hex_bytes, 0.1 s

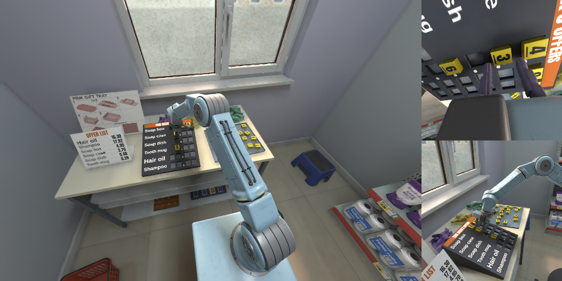R -218 618 648, -21 96 20, -15 -24 96, 38. Camera 732, 0 73 69, 100 0 0

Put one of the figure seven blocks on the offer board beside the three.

70080A7C48397E48D8774
